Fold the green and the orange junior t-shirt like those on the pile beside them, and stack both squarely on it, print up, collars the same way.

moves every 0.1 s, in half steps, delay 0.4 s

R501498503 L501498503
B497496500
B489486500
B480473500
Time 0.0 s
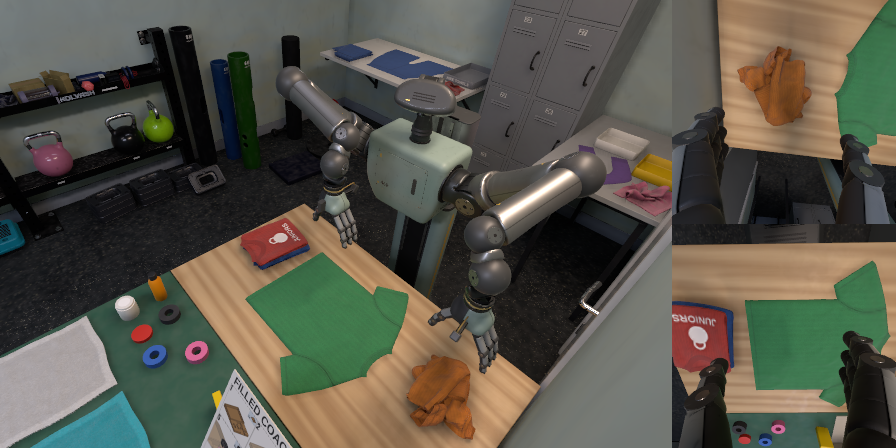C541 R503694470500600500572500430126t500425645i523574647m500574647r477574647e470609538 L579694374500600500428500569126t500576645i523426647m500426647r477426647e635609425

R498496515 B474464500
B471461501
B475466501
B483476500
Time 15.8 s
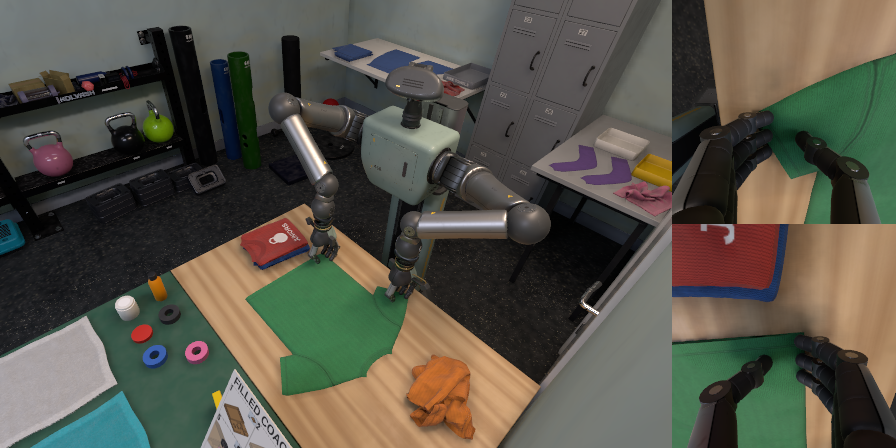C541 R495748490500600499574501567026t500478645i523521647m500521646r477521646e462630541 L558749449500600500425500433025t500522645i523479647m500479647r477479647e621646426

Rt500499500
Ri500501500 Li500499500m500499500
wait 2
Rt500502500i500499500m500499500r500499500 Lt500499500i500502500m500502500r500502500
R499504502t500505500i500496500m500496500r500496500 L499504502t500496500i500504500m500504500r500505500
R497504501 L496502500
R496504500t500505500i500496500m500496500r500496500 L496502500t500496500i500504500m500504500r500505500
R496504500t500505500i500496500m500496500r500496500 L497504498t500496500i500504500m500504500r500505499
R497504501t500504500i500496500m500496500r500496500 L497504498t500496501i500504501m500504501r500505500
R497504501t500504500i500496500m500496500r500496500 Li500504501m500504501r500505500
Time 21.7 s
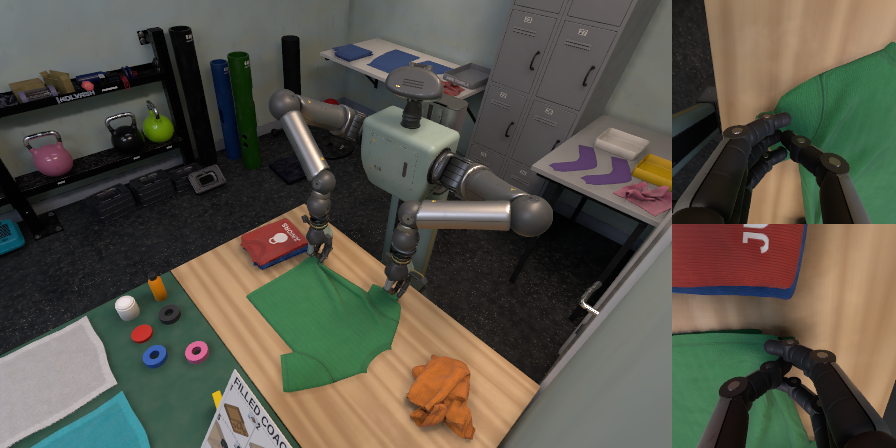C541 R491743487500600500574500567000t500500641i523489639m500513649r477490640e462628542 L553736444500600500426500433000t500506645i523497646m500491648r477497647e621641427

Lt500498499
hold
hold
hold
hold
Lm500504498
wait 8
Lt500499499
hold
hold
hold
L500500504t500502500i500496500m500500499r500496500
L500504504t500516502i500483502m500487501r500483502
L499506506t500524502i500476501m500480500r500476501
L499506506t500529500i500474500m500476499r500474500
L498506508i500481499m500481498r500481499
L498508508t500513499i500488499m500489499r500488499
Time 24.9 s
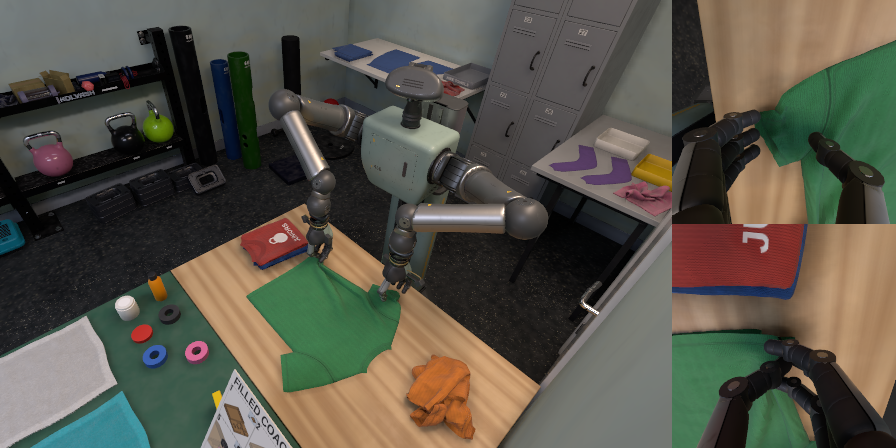C541 R492743487500600500574500567000t500500641i523489639m500513649r477490640e462628542 L552741446500600500426500433056t500538645i523465647m500464647r477465647e618642426

hold
L500502504
hold
hold
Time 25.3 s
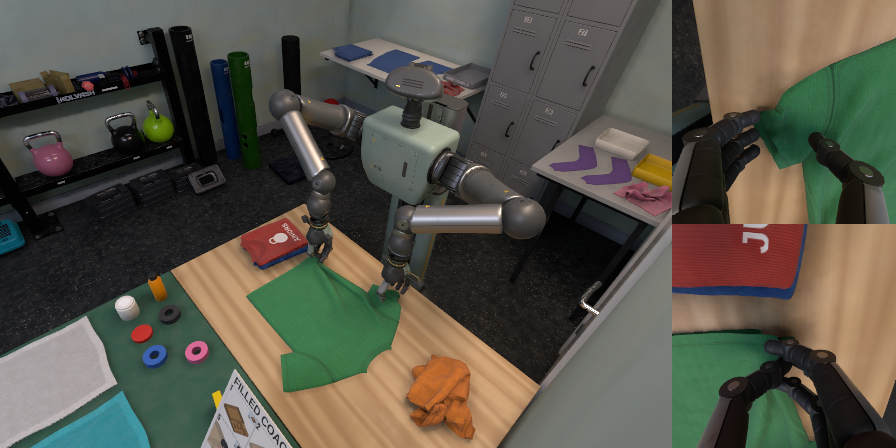C541 R491743487500600500574500567000t500500641i523489639m500513649r477490640e462628542 L552743447500600500426500433056t500538645i523465647m500464647r477465647e616642426

hold
L502498504
L507502504
L509504505
L509506505500502500500
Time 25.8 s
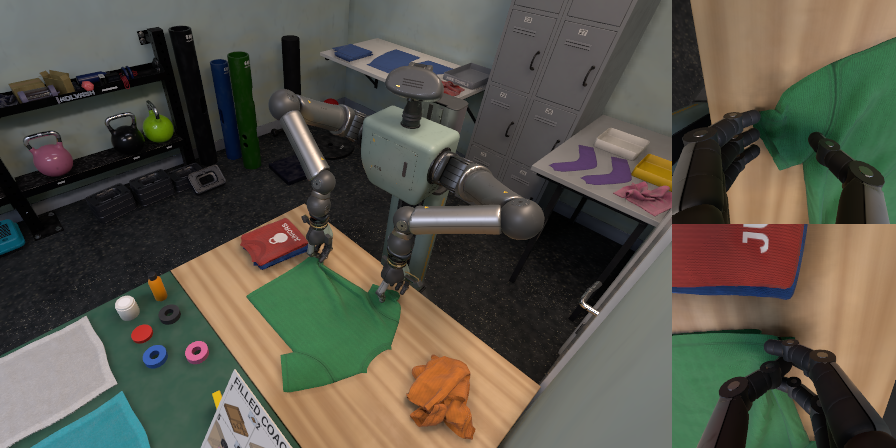C541 R492743487500600500574500567000t500500641i523489639m500513649r477490640e462628542 L552744447500600500426500433056t500538645i523465647m500464647r477465647e616642426

L507506504
L504508505
L502508504
L502508504
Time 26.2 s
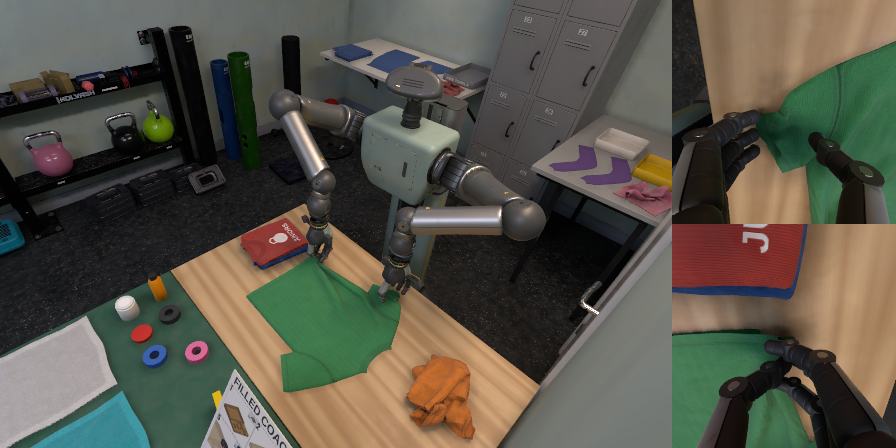C541 R492743487500600500574500567000t500500641i523489639m500513649r477490640e462628542 L553745448500600500425500434056t500538645i523465647m500464647r477465647e617643426

L501508503
L501508503
L501508503
L499510502
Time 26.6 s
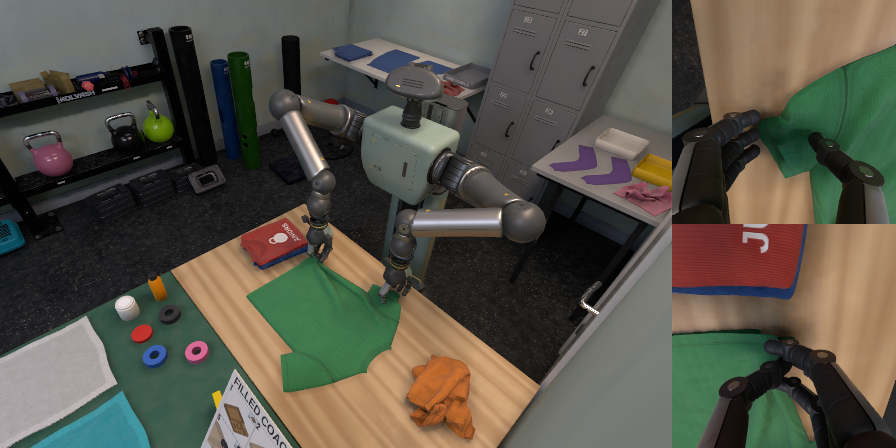C541 R491743487500600500574500567000t500500641i523489639m500513649r477490640e462628542 L554747448500600500425500434056t500538645i523465647m500464647r477465647e617644426

L499508502
L501498503
hold
Lt500500501
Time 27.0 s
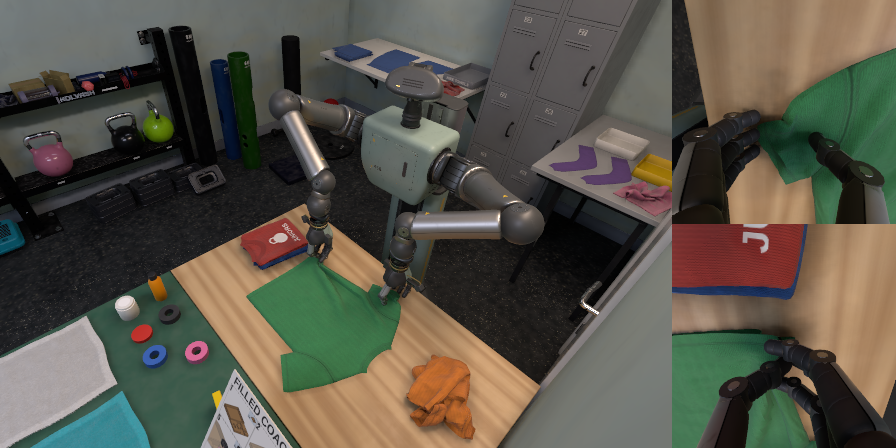C541 R492743487500600500574500567000t500500641i523489639m500513649r477490640e462628542 L554749448500600500425500434055t500537644i523465647m500464647r477465647e617646425

hold
hold
hold
Lt500498500i500502500m500502500r500502500
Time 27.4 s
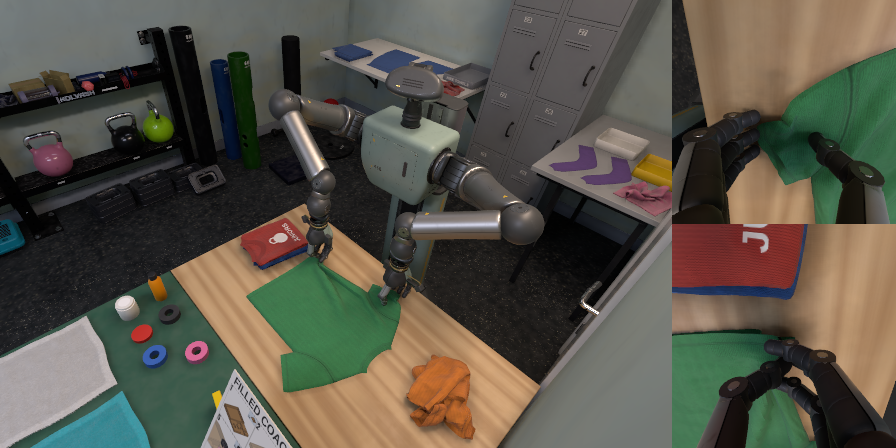C541 R492743487500600500574500567000t500500641i523489639m500513649r477490640e462628542 L554749448500600500425500434055t500537645i523465646m500464647r477465647e617646425

L499500502t500495500i500505500m500505500r500505500
L496502500
L496502500t500495500i500505500m500505500r500505500
L496502500500500500500t500495500i500505500m500505500r500505500
L496502500t500495500i500505500m500505500r500505500
L496502500t500495500i500505500m500505500r500505500
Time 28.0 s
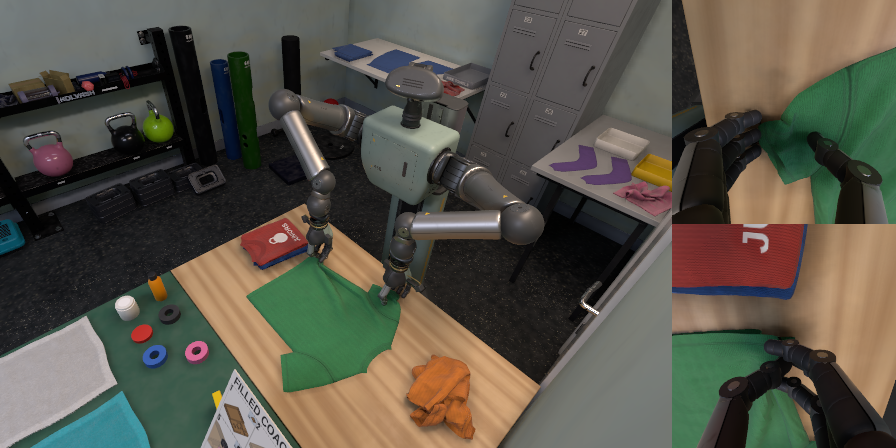C541 R492743487500600500574500567000t500500641i523489639m500513649r477490640e462628542 L553749448500600500425499434049t500534645i523468646m500468647r477468647e617646425

L496502500t500495500i500505500m500505500r500505500
L496502500t500495500i500505500m500505500r500505500
L497502501t500495500i500505500m500505500r500505500
L498502499t500495500i500505500m500505500r500505500
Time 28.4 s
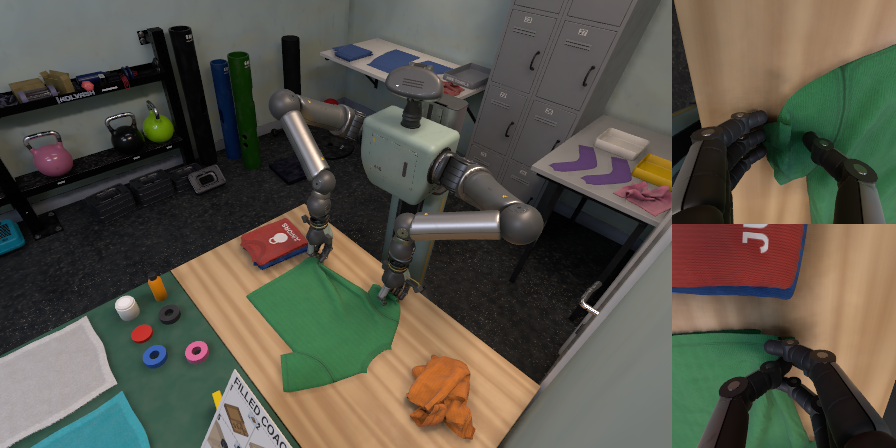C541 R492743487500600500574500567000t500500641i523489639m500513649r477490640e462628542 L552749447499600499425499434039t500529645i523474646m500473647r477474647e616646425

L497502498i500505500m500505500r500505500
L497502498t500496500i500505500m500505500r500505500
L497502501t500496500i500505500m500505500r500505500
L497502501t500496501i500505500m500506500r500505500
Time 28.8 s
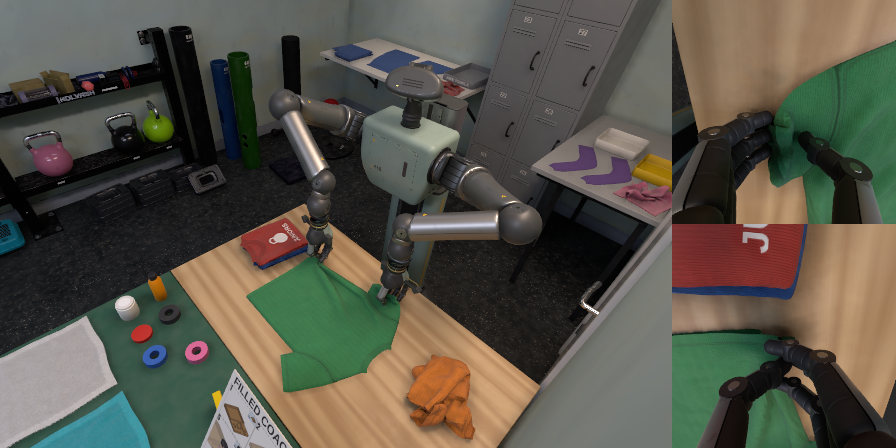C541 R491743487500600500574500567000t500500641i523489639m500513649r477490640e462628542 L551749446499600499425499434028t500524645i523480646m500479647r477479647e615646425

L497502498i500505500m500506500r500505500
L497502498t500497501i500505500m500506500r500505500
L498504499t500496501i500505500m500506500r500505500
L498504499t500496501i500505500m500506500r500505500
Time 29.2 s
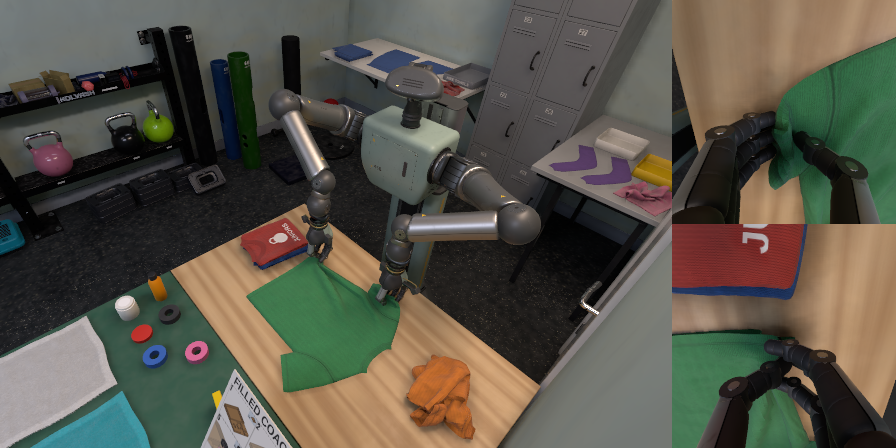C541 R492743487500600500574500567000t500500641i523489639m500513649r477490640e462628542 L550749445499600499425499434017t500519644i523485647m500485647r477485647e615646425

L498502499t500496501i500505500m500506500r500505500
L498502499t500496500i500505500m500506499r500505500
Lt500495500i500505500m500507499r500506500
Lt500495500i500505500m500505499r500506500
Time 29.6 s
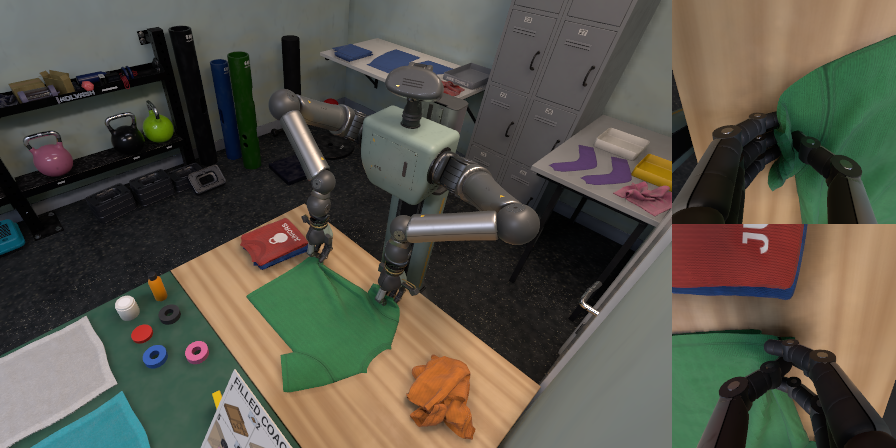C541 R491743487500600500574500567000t500500641i523489639m500513649r477490640e462628542 L549749444499600499425499434005t500514645i523491647m500491647r477491647e614646425

Lt500499499i500501499m500504498r500501499
L501504503t500493497i500503498m500508497r500503498
Lt500489496i500505498m500510496r500504498
L501502503t500487495i500506498m500511496r500505498
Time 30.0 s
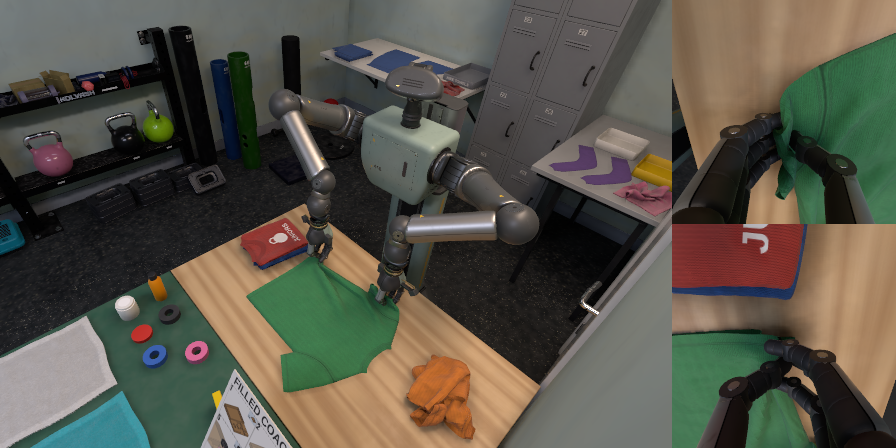C541 R492743487500600500574500567000t500500641i523489639m500513649r477490640e462628542 L549748444499600500425499434002t500512646i523496647m500492648r477497647e614646425

hold
Li500502499
hold
hold
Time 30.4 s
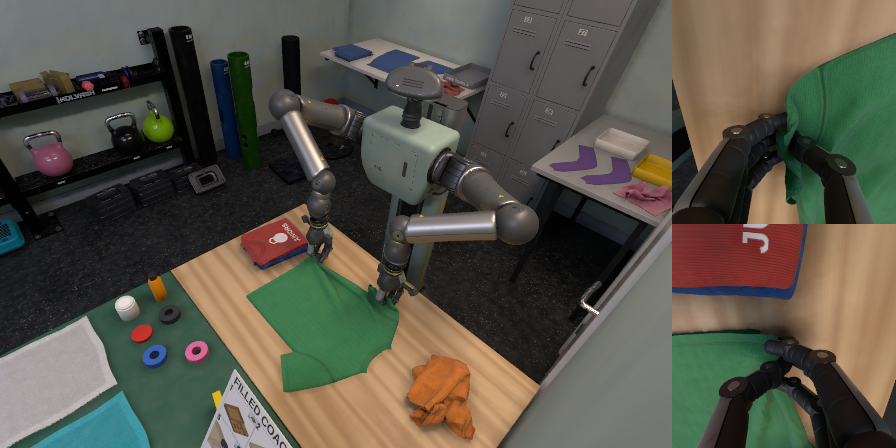C541 R492743487500600500574500567000t500500641i523489639m500513649r477490640e462628542 L549748444499600500425499434001t500511645i523500645m500492648r477500645e613646425

R499498502 L500494500
R496496500501500498500 L497484498501500498500
R494496499502500497500 L493472496502500497500
R492496498505500496500 L490466494502500497500
R491494495505500496500 L487464490502500497500
R490494494502500497500 L484468488502500497500
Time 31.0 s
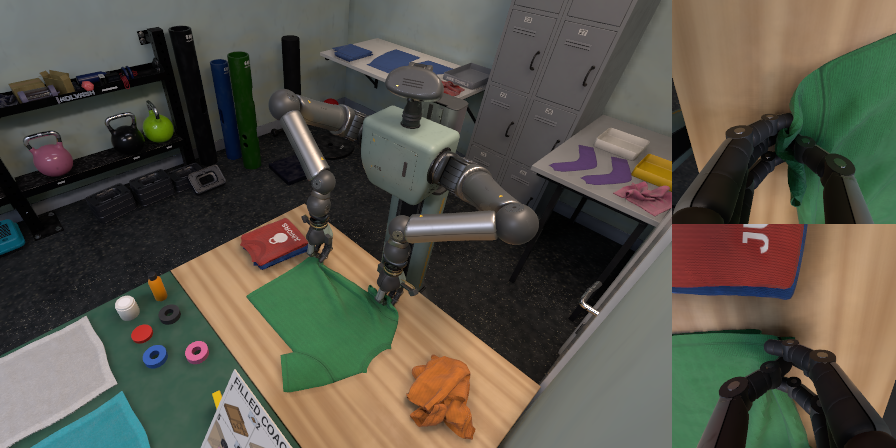C541 R491743487500600500574500567000t500500641i523489639m500513649r477490640e462628543 L549748443500600500425500434001t500510645i523502644m500491649r477502645e613645425

R490494494502500497500 L482472487502500497500
R490494494505500496500 L482476487502500497500
R488494493505500496500 L480476483504498498500
R488494493505500496500 L478478479505500496500
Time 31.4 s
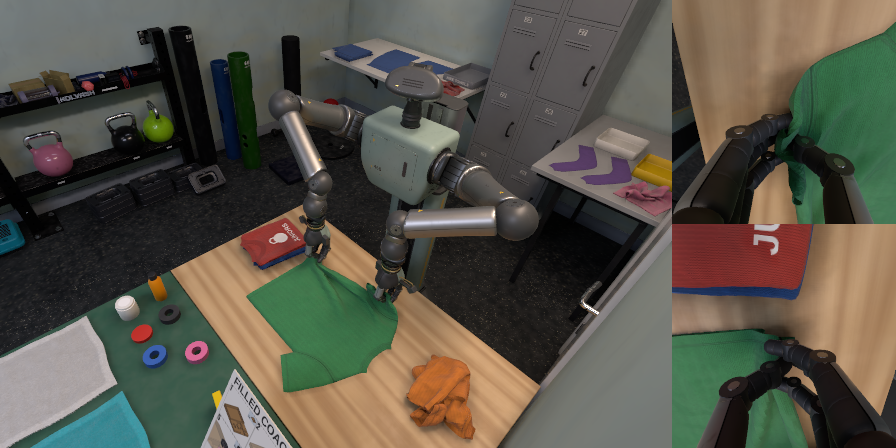C541 R490742486503600503574495567000t500500641i523489639m500513649r477490640e462628542 L546741441502600502425503434001t500510645i523502644m500491649r477502645e612641426

R488494493 L476480478503500495500
R488494493502500497500 L474482477503500495500
R488496493503500495500 L474486477504500498500e464490506
R489500491505500496500 L474490477504500498500e461490506
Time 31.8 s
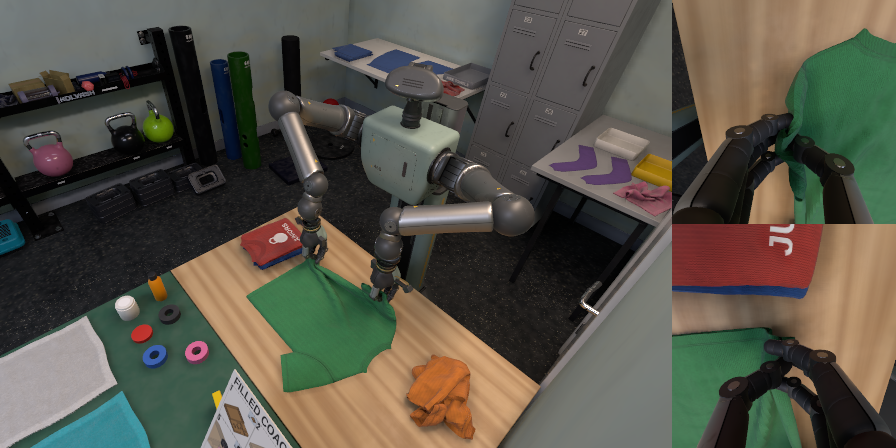C541 R487741484506600506574491567000t500500641i523489639m500513649r477490640e463629541 L542736437504600505426507433001t500509645i523502644m500491649r477502645e608639427

R491500492504500498500 L474494477503500495500
R490500494504500498500 L474500477503500495500
R488502493505500496500m500474488 L474504474503500495500
R489502491503500495500 L474506474505500496500
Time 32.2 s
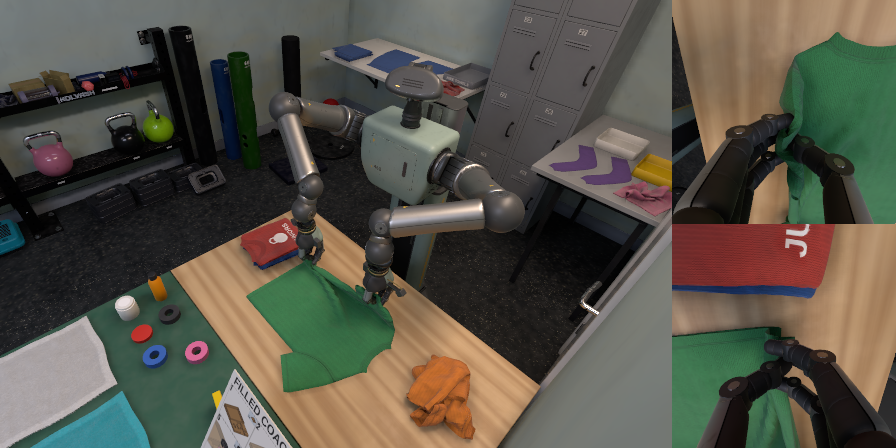C541 R485740482510599509574487566000t500500641i523489639m500513649r477490640e463630540 L536733432508599508426511434001t500509645i523502644m500491649r477502645e600637428

R491502492502500497500 L473508476504500498500
R490502494504500498500 L474510477502500497500
R490502494504500498500e502522485 L478512479503500495500
R491504492502500497500e497528486 L479514480505500496500
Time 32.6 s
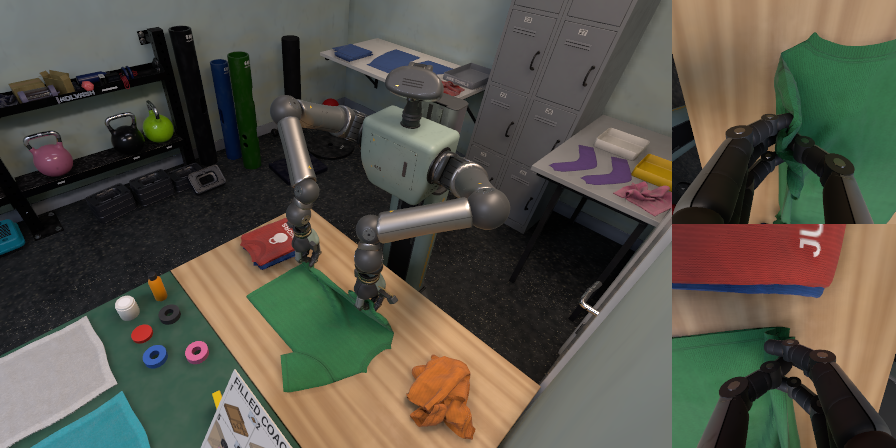C541 R483741479512598513573482566000t500500641i523489639m500513649r477490640e464632537 L531733426512599511427516434001t500509645i523502644m500491649r477502645e591637429

R490506494503500495500 L480518483504500498500
R490506494 L480520483502500497500
R493506496504500498500r500498499 L485524486502500497500
R493506496 L487522490502500497500
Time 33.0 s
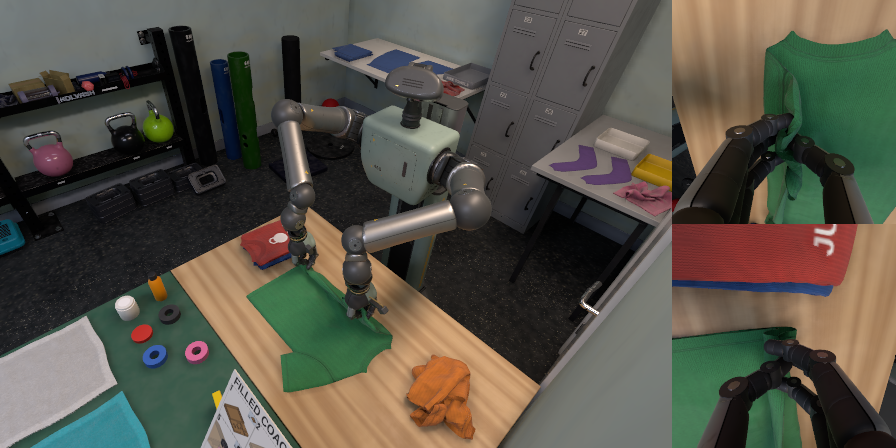C541 R480741477515598515573479565000t500500641i523489639m500513649r477490640e464635535 L525736421515598515427521435001t500509645i523502644m500491649r477502645e581640431

R495504497501500498500 L493518493
R497502501501500498500 L495510497
R499500502 L500504500500500500500
L501500503
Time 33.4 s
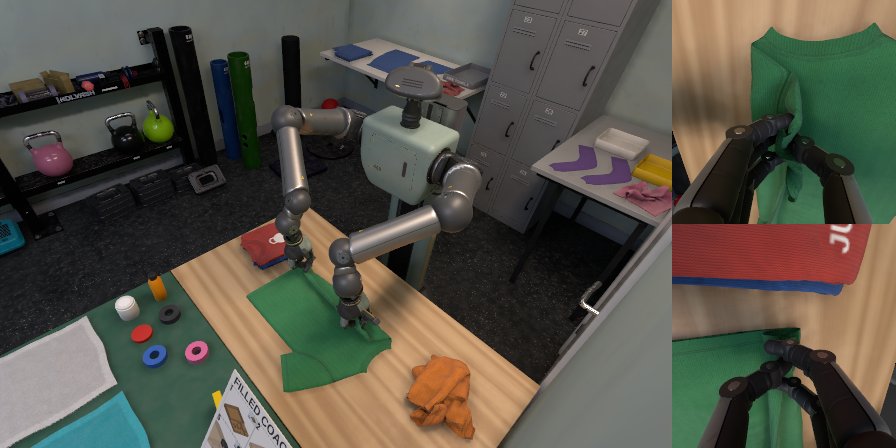C541 R478743476517597518572475564000t500500641i523489639m500513649r477490640e466638532 L521741417517597518428525435001t500509645i523502644m500491649r477502645e573644432

hold
hold
R501502503499500502500 L501502503499500502500
R501504503495500504500 L501506503495500504500
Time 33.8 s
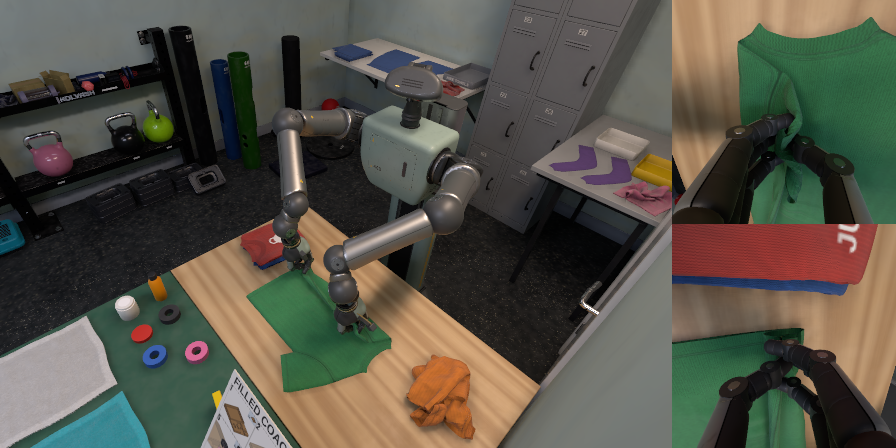C541 R478744475518597518572474564000t500500641i523489639m500513649r477490640e466638532 L520743416518597518428526436001t500509645i523502644m500491649r477502645e571646433

R502504501494500506500 L501508503495500504500
R500502500495500504500 L501506503497500505500
R499502502 L501502503498500503500
hold
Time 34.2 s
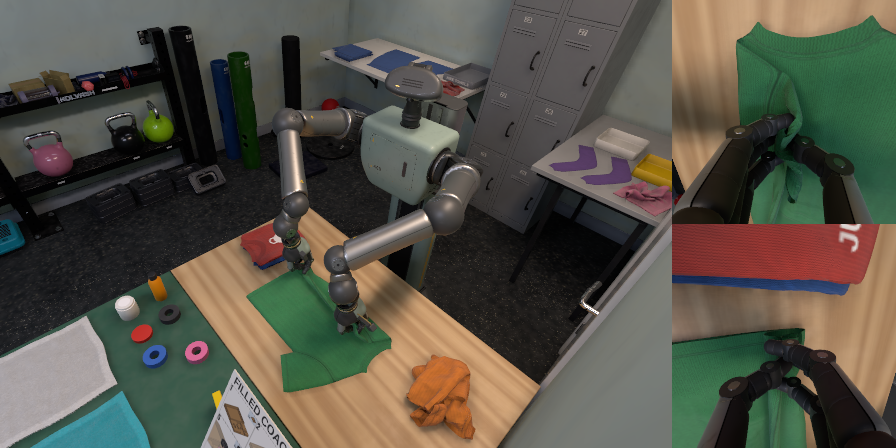C541 R478744475517597517573476565000t500500641i523489639m500513649r477490640e466638532 L520744416517597517428524435001t500509645i523502644m500491649r477502645e572646432

hold
hold
Rt500516489i500502501m500476489r500499500 Lt500491495i500499500m500511495r500499500
Rt500501497i500515505m500489494r500513504 Lt500501498i500488502m500500497r500489502
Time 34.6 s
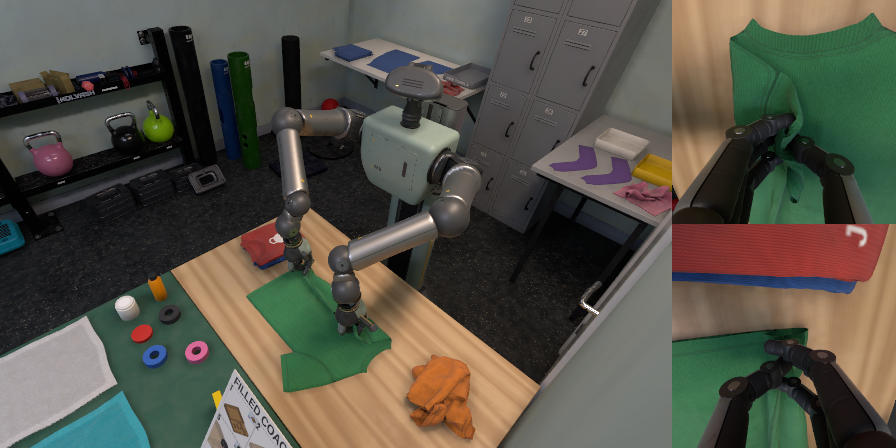C541 R478745475515598515573479565000t500500641i523489639m500513649r477490640e465638533 L520745416515598515427521435001t500509645i523502644m500491649r477502645e574646431

Rt500479503i500529507m500508497r500525506 Lt500516500i500475503m500486498r500475503
Rt500471504i500533505m500514497r500537505 Lt500522501i500471502m500485498r500471502
Rt500467504m500519498r500529503 Lt500521501m500481500
Rt500480502i500518501m500513500r500519501 Lt500513500i500487500m500488500r500488499
Rt500490501m500506500 Lt500506500
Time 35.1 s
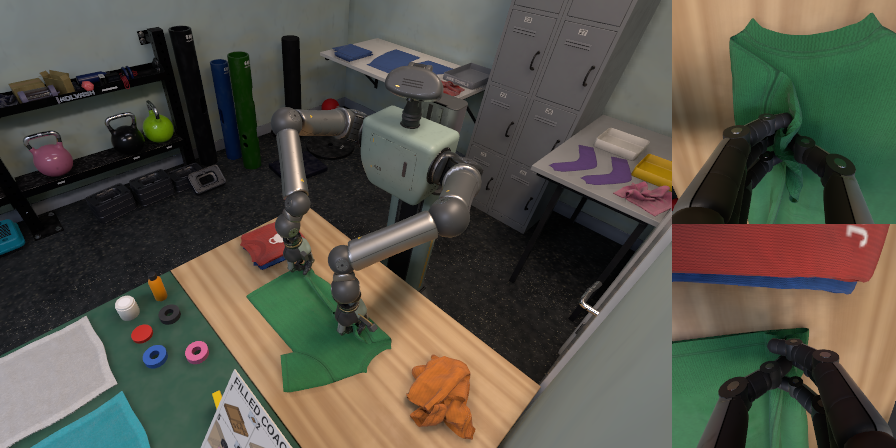C541 R478745475515598515573479565000t500497640i523501644m500514648r477500643e465638533 L520745416515598515427521435006t500512644i523492646m500488647r477492646e574646431

hold
Rt500499500 Li500499500
hold
hold
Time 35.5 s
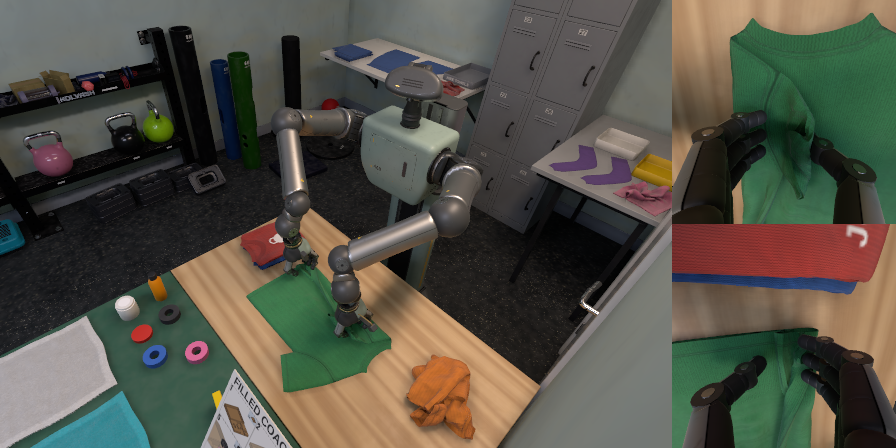C541 R478745475515598515573479565044t500469645i523528646m500530646r477529646e465638533 L520745416515598515427521435043t500532645i523470647m500471647r477471646e574646431

hold
R501498503499500502500
R501498503498500503500 L501498503496500502500
R501498503496500502500 L501498503495500504500
R499498502495500504500 L500498500494500506500
R497498501494500506500 L498498499494500506500
R497498501494500506500 L495498497494500506500
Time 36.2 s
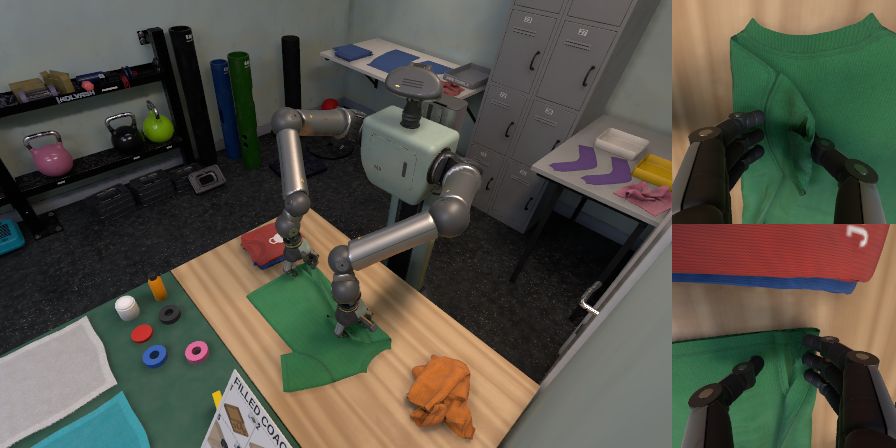C541 R478745475514598515573480565045t500468645i523530647m500530646r477530646e465638533 L520745416515598515427521435045t500532645i523470647m500470647r477470646e575646431

R497498501494500506500 L492498498493500507500
R495498497493500507500 L492496498493500507500
R493498496493500507500 L493496496493500507500
R495498497492500505500 L493498493493500507500
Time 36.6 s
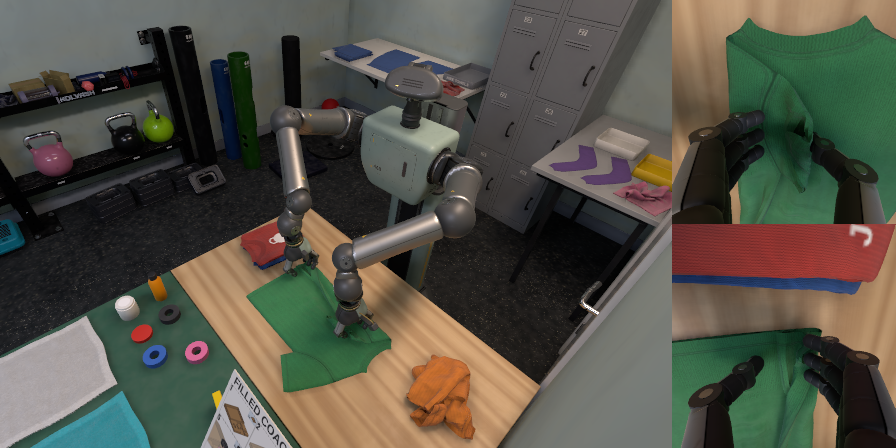C541 R477745474511599511574484566045t500468645i523530647m500530646r477530646e464637534 L519745415511599511426515434045t500532645i523470647m500470647r477470646e578645430

R493498496492500505500 L491498492492500505500
R491496495494500506500 L489496491495500504500
R490496494497500505500 L486496489496500502500
R486498492497500505500 L485498486496500502500
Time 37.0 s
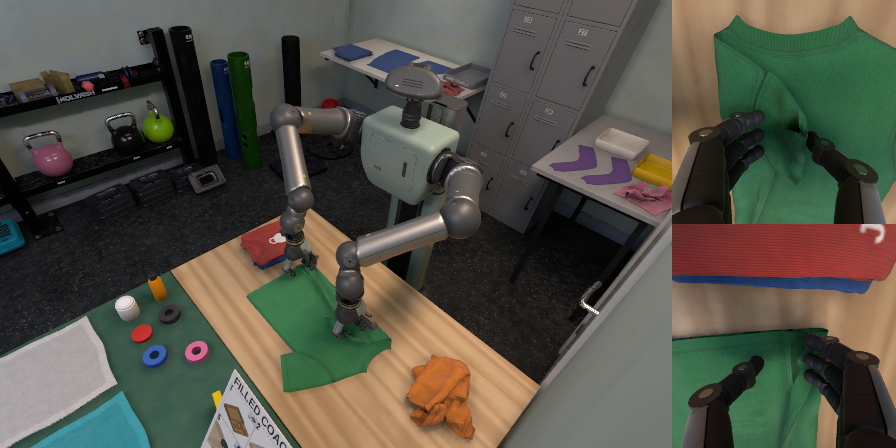C541 R476745473506600507574491566045t500468645i523530647m500530646r477530646e463636536 L517745414505600506425508434045t500532645i523470647m500470647r477470646e581645429

R484498488495500504500 L483498485496500502500
R485496486496500502500 L482496484498500503500
R485494486496500502500e500512493 L482494484498500503500
R484492488e496516495 L483492485496500502500
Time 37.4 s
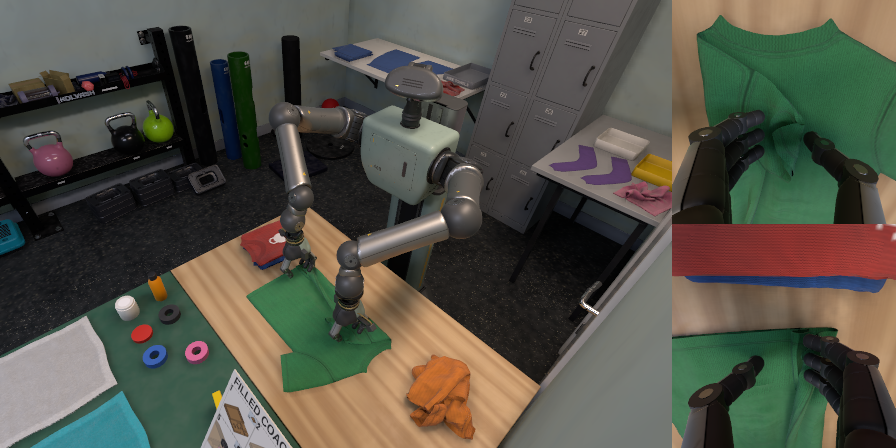C541 R473745471502600503575496567045t500468645i523530647m500530646r477530646e463636536 L514745411503600502425503434045t500532645i523470647m500470647r477470646e580645429

R484492488e499514494 L484492488
R487490490499500502500 L484490488
R489488491 L486486489
R489484491 L487482490
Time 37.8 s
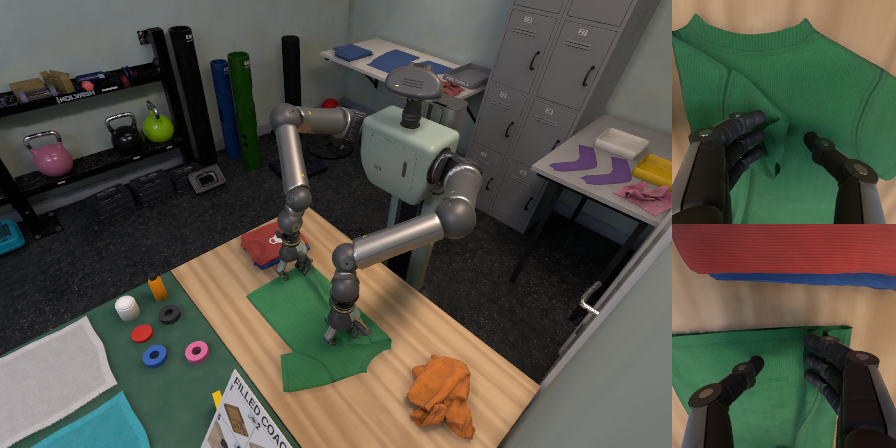C541 R470744468500600500575500567045t500468645i523530647m500530646r477530646e463637535 L510744407500600501425501433045t500532645i523470647m500470647r477470646e577646430

R489482491 L488482488
R488482493 L487480490
R488482493 L489478491
R490482494 L490478494
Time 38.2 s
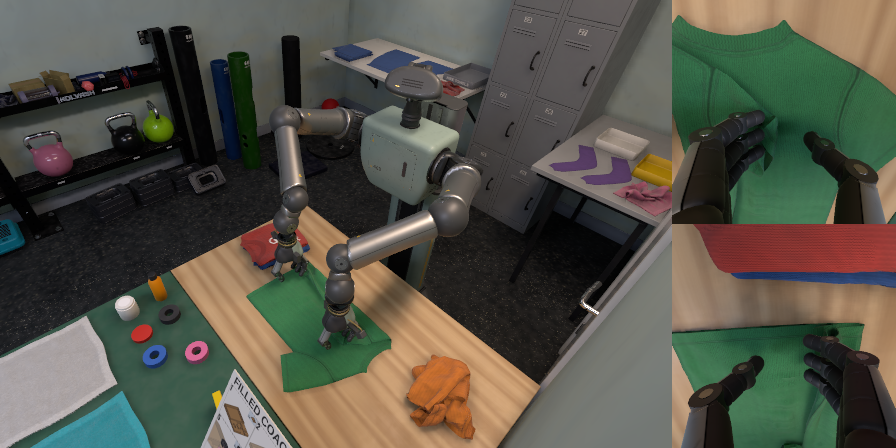C541 R467742465500600500575500567045t500468645i523530647m500530646r477530646e464637534 L507742404500600500425500433045t500532645i523470647m500470647r477470646e573646432

R493482496 L491482495
R496486500 L495486497
R497490501 L497490501
hold
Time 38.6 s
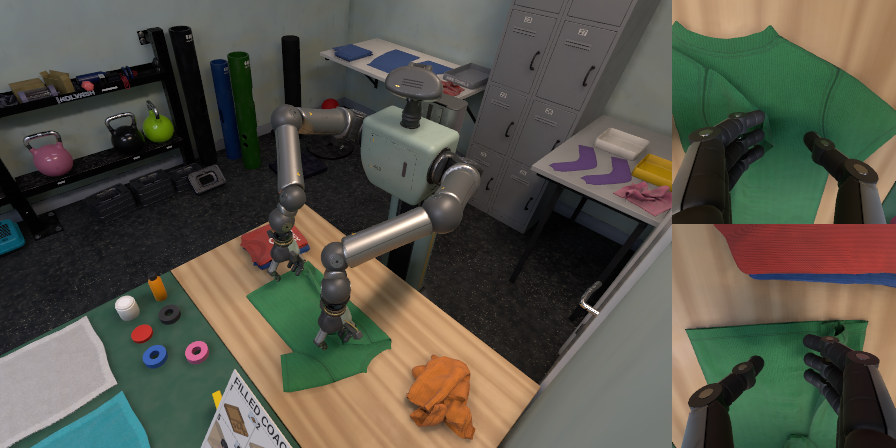C541 R464738463500600500575500567045t500468645i523530647m500530646r477530646e465636534 L504738401500600500425500434045t500532645i523470647m500470647r477470646e569645434

L501498503
hold
hold
hold
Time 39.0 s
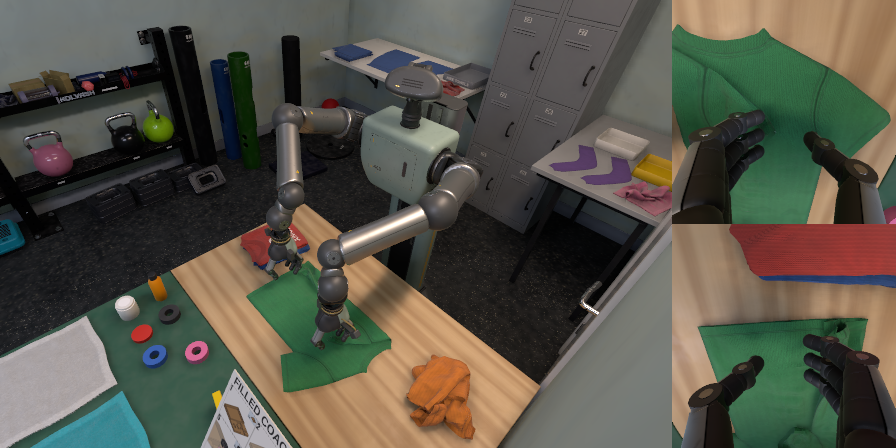C541 R463736462500600500575500567045t500468645i523530647m500530646r477530646e466635534 L503736400500600500425500433045t500532645i523470647m500470647r477470646e568644435

hold
L503498502
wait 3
R510498511
R520500522
R531500533
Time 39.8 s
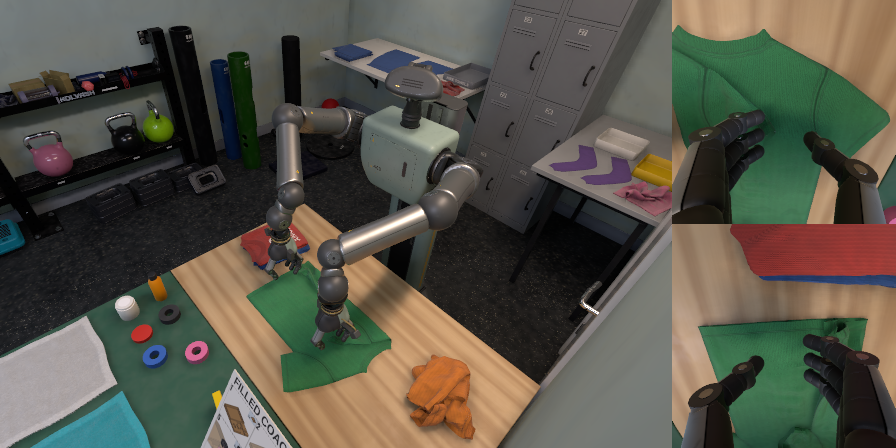C541 R463736462500600500575500567045t500468645i523530647m500530646r477530646e466635534 L503736400500600500425500433045t500532645i523470647m500470647r477470646e568644435

R538500538
R537502539
R535506535501500498500
R529508532
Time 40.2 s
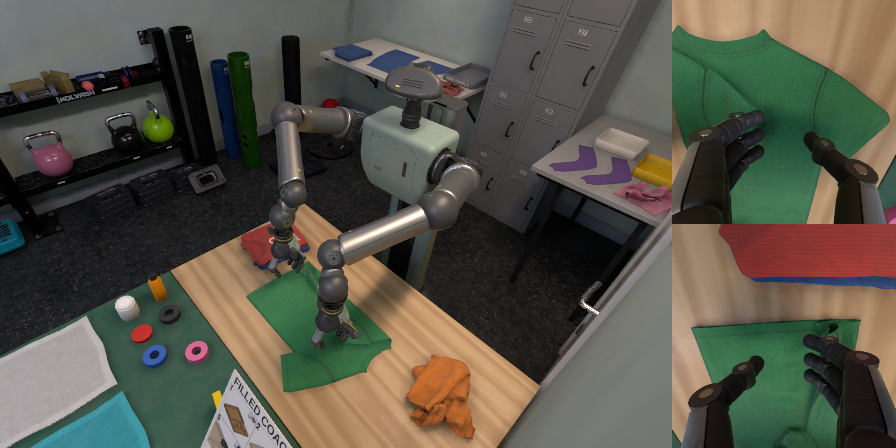C541 R467736466499600500575501567045t500468645i523530647m500530646r477530646e464634536 L503736400500600500425500433045t500532645i523470647m500470647r477470646e568644435

R525510527 L501500503
R521516523
R519522519
R510522514
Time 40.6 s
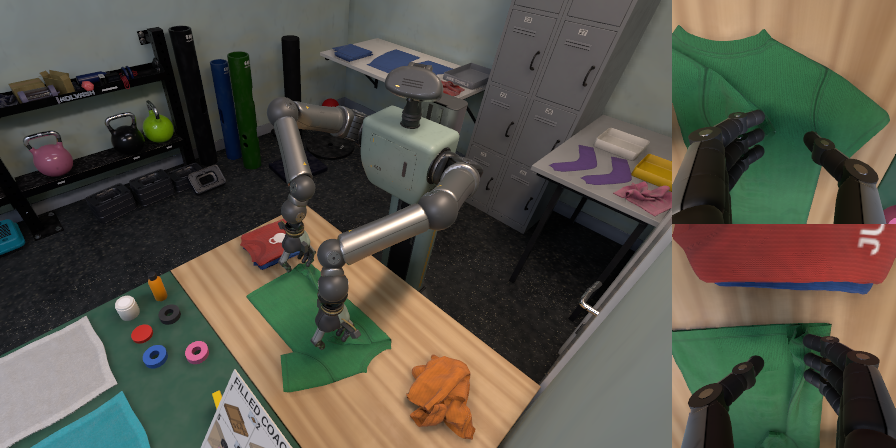C541 R475738473500600500575500567045t500468645i523530647m500530646r477530646e461633540 L503736400500600500425500433045t500532645i523470647m500470647r477470646e568644435

R508518510
R504510505
hold
hold
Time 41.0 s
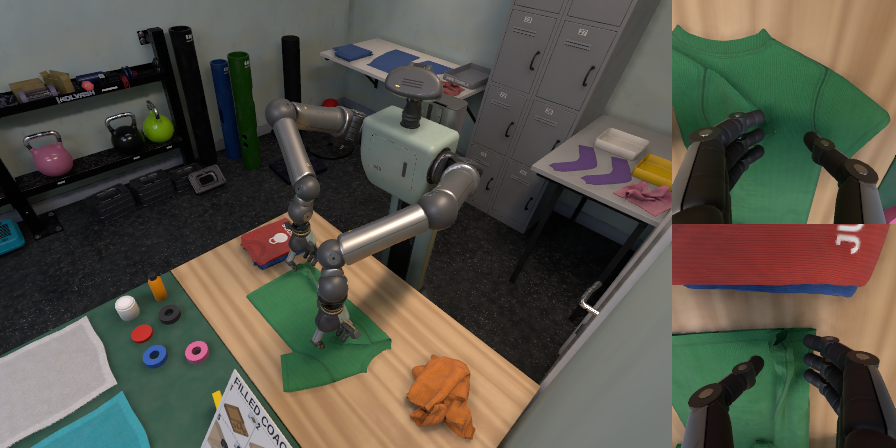C541 R478742477500600500574500567045t500468645i523530647m500530646r477530646e459635541 L503736400500600500425500433045t500532645i523470647m500470647r477470646e568644435

R501498503
R501502503e502500497
R501506503e502502497
R501508503e500506496
R501510503e499506497
R501508503498500499500
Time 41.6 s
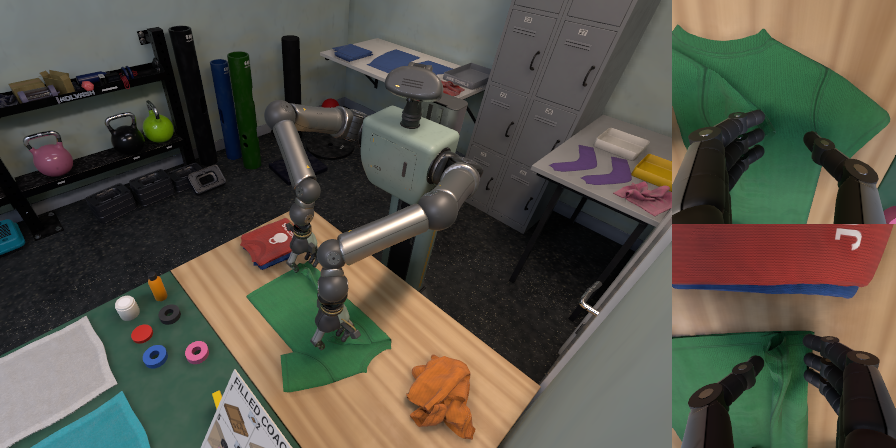C541 R479743477500600500575500567045t500468645i523530647m500530646r477530646e459636541 L503736400500600500425500433045t500532645i523470647m500470647r477470646e568644435

R501508503
R501504503
hold
hold
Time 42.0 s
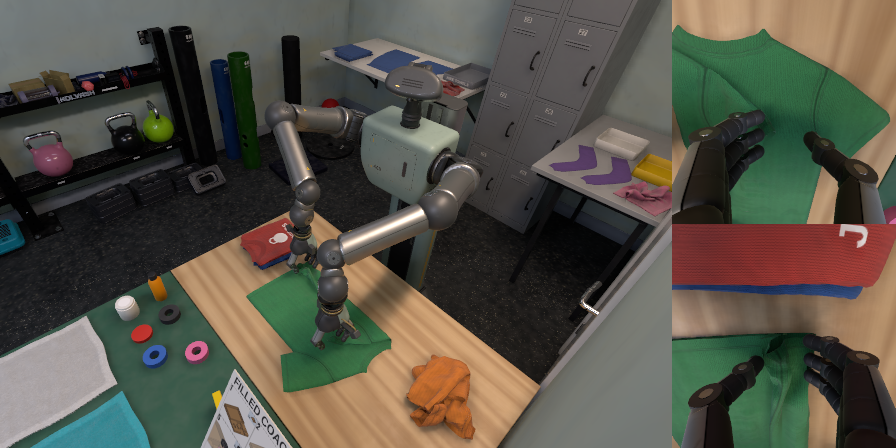C541 R478746477500600500575500567045t500468645i523530647m500530646r477530646e459637540 L503736400500600500425500433045t500532645i523470647m500470647r477470646e568644435

Rt500502500i500497500m500498500r500497500
Rt500505500i500495500m500495500r500495500
hold
Rt500505500i500495500m500496500r500495500
Rt500505500i500495500m500496500r500495500
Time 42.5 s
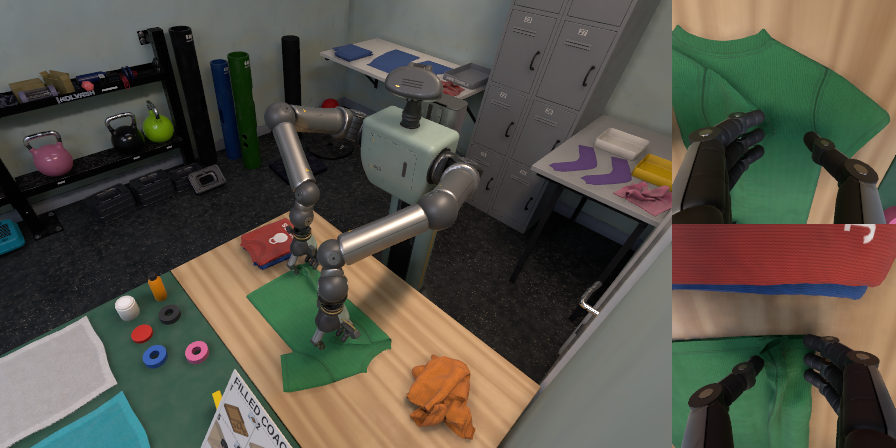C541 R479747477500600500575500567045t500468645i523530647m500530646r477530646e459637540 L503736400500600500425500433045t500532645i523470647m500470647r477470646e568644435

Rt500505500i500495500m500496500r500495500
Rt500505500i500495500m500496500r500495500
Rt500505500i500495500m500496500r500495500
Rt500505500i500495500m500496500r500495500
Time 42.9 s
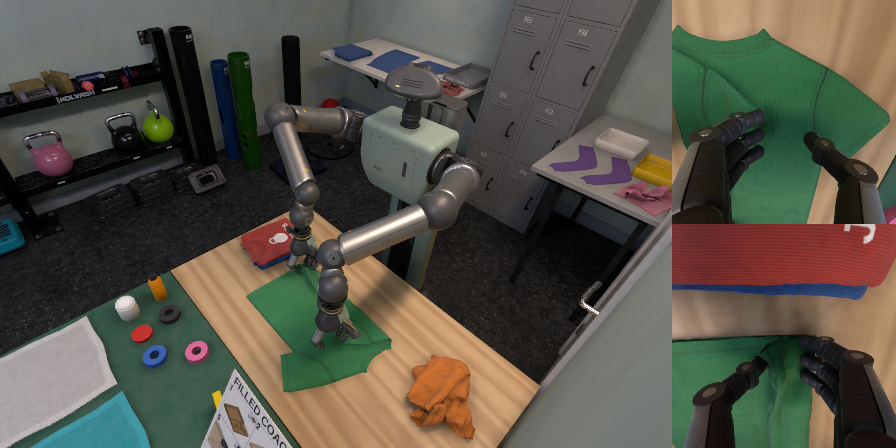C541 R479747477500600500575500567034t500473645i523524647m500525646r477524646e459637540 L503736400500600500425500433045t500532645i523470647m500470647r477470646e568644435

Rt500505500i500495500m500496500r500495500
Rt500505500i500495500m500496500r500495500
Rt500505500i500495500m500496500r500495500
Rt500505500i500495500m500496500r500495500
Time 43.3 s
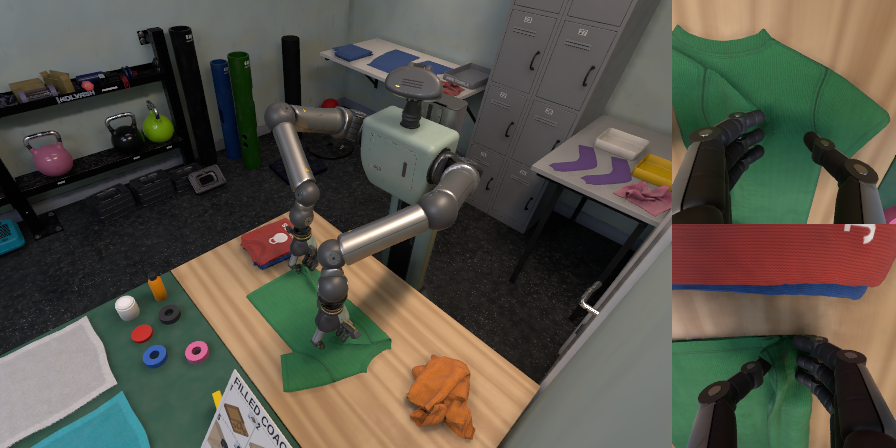C541 R478747477500600500575500567024t500479645i523518647m500520646r477518646e459637540 L503736400500600500425500433045t500532645i523470647m500470647r477470646e568644435

Rt500505500i500495500m500496500r500495500
Rt500505500i500495500m500496500r500495500
Rt500505500i500495500m500496500r500495500
Rt500505500i500495500m500496500r500495500
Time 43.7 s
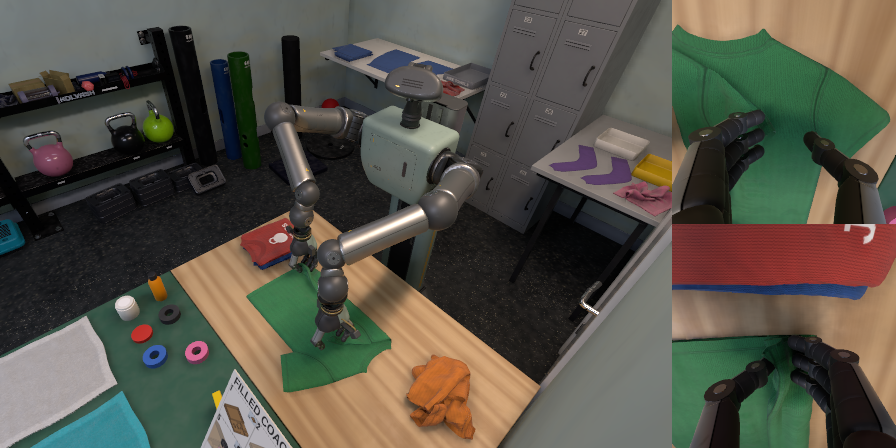C541 R478747477500600500575500567014t500484645i523512647m500516646r477512647e459637540 L503736400500600500425500433045t500532645i523470647m500470647r477470646e568644435

Rt500505500i500495500m500496500r500495500
Rt500505500i500494500m500495500r500494500
Rt500505500i500495500m500495500r500494500
Rt500506499m500494499
